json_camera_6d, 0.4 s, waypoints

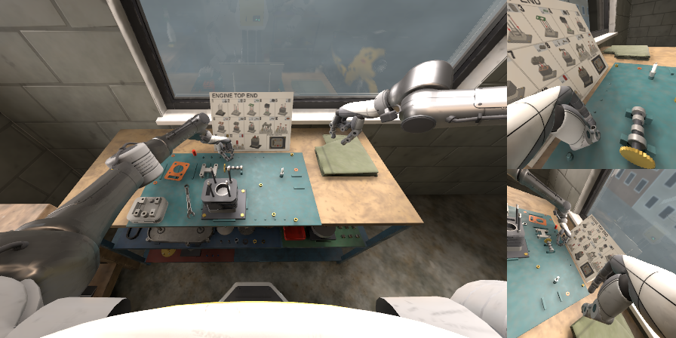R 287 -104 565, 0 64 77, -58 -63 52, 11, tips 15 31 134, 17 70 135, 7 47 80, -11 43 71. L -126 -59 888, 30 84 45, -72 51 -46, 0, tips 17 -39 134, 17 -63 135, 7 -47 74, -11 -45 65. Base. Head 0 50. Camera 667, 0 -64 -77
{"right": {"position": [0.287, -0.104, 0.565], "rotation": [-0.816, 0.444, -0.370, -0.578, -0.627, 0.522], "gripper": 0.011, "thumb": [0.015, 0.031, 0.134], "index": [0.017, 0.070, 0.135], "middle": [0.007, 0.047, 0.080], "ring": [-0.011, 0.043, 0.071]}, "left": {"position": [-0.126, -0.059, 0.888], "rotation": [0.620, 0.183, -0.763, -0.723, 0.511, -0.465], "gripper": 0.000, "thumb": [0.017, -0.039, 0.134], "index": [0.017, -0.063, 0.135], "middle": [0.007, -0.047, 0.074], "ring": [-0.011, -0.045, 0.065]}, "base": [0.000, 0.000, 0.000], "head": [-0.002, 0.873]}

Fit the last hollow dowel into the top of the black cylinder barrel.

{"right": {"position": [0.287, -0.104, 0.566], "rotation": [-0.816, 0.444, -0.370, -0.578, -0.627, 0.522], "gripper": 0.011, "thumb": [0.015, 0.031, 0.134], "index": [0.016, 0.070, 0.135], "middle": [0.007, 0.047, 0.081], "ring": [-0.011, 0.043, 0.071]}, "left": {"position": [-0.126, -0.059, 0.886], "rotation": [0.620, 0.183, -0.763, -0.723, 0.511, -0.465], "gripper": 0.000, "thumb": [0.017, -0.044, 0.133], "index": [0.017, -0.059, 0.134], "middle": [0.007, -0.047, 0.073], "ring": [-0.011, -0.045, 0.065]}, "base": [0.000, 0.000, 0.000], "head": [-0.001, 0.873]}
